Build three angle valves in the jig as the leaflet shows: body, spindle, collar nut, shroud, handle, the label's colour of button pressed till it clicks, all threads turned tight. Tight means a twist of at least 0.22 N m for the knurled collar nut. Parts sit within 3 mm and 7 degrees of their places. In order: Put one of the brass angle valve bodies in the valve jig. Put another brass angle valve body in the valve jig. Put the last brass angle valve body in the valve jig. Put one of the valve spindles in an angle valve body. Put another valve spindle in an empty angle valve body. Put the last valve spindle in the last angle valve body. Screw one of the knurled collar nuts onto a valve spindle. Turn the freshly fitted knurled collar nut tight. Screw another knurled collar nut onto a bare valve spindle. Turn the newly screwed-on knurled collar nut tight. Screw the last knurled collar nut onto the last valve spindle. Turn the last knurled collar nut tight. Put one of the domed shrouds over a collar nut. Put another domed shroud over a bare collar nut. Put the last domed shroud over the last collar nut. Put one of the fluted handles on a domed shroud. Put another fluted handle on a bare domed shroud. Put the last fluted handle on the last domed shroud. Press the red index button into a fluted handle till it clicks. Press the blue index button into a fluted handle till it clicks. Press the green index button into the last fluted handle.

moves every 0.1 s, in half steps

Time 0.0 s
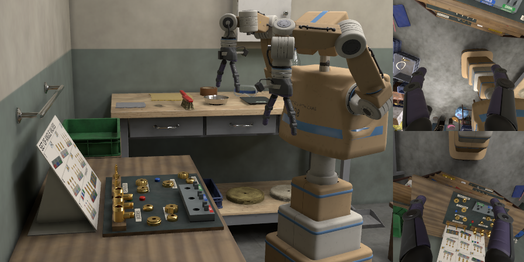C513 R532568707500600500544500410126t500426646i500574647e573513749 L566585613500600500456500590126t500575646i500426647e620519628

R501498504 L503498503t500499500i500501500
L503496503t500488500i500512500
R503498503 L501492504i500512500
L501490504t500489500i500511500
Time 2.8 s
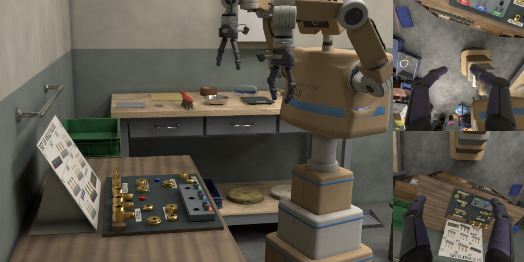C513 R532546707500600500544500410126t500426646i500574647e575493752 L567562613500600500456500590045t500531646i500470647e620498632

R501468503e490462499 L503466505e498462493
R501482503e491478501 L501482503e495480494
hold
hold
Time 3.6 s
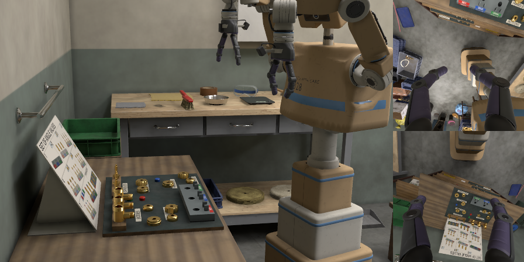C513 R532543707500600500544500410126t500426646i500574647e574487752 L567559613500600500456500590045t500531646i500470647e621493631

B499503493
B498505487
B497507480
B496510474
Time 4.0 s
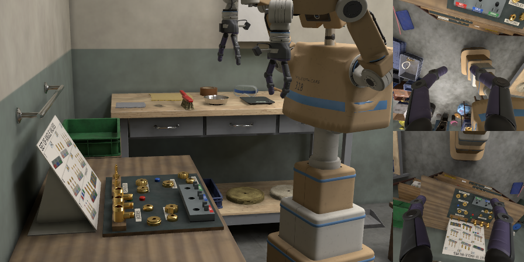C513 R533543710500600500540500408126t500426646i500574647e577487753 L563559614500600500460500592045t500531646i500470647e619493630

B495512467
B495514462
B494517455
B494519450
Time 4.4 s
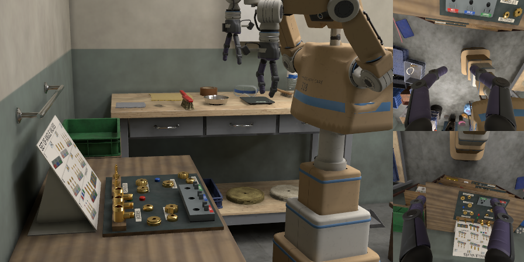C513 R537543717500600500529500404126t500426646i500574647e584487754 L556559619500600500471500596045t500531646i500470647e613493628

B493521444
B492523439
B491525434
B491527430
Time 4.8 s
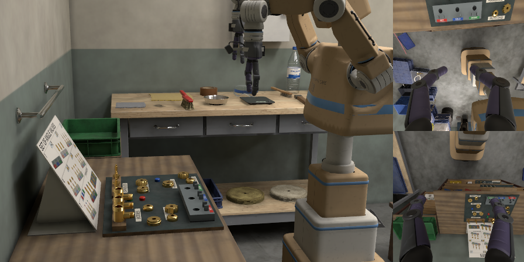C513 R544543727500600500511500401126t500426646i500574647e597487755 L545559627500600500489500599045t500531646i500470647e603493626

B491528428
B491529424
B491530422
B490532418
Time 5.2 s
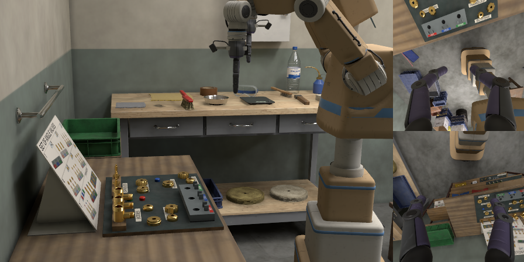C513 R555543737500600500488500401126t500426646i500574647e613487752 L533559639500600500512500599045t500531646i500470647e590493625

B490532417
B490532415
B489534412
B489534413
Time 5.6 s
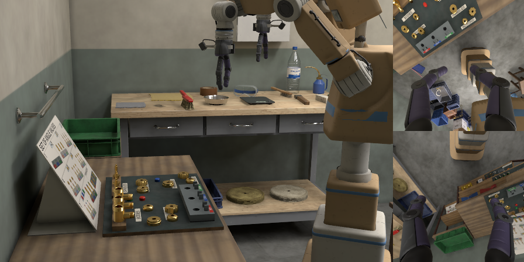C513 R571543745500600500464500407126t500426646i500574647e630487746 L524559656500600500536500593045t500531646i500470647e576493628

B490533413
B490533412
B490534412
B490534414
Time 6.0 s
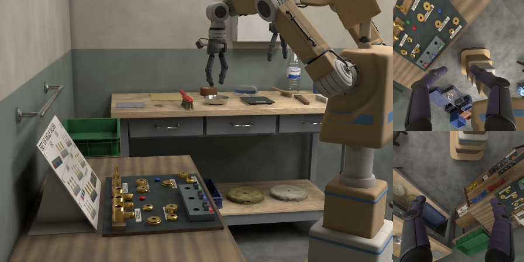C513 R587543749500600500441500419126t500426646i500574647e645487735 L520559675500600500559500581045t500531646i500470647e563493634

B490532416
B490531419
B490530421
B491529424
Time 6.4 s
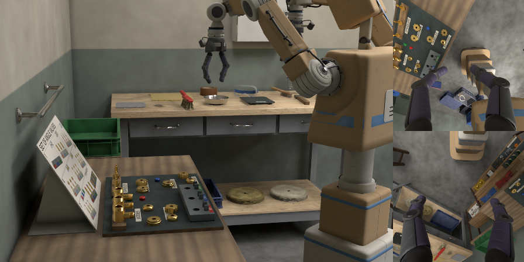C513 R603543749500600500424500435126t500426646i500574647e656487721 L520559692500600500576500565045t500531646i500470647e552493643

B491528428
B492525434
B492524438
B492522443
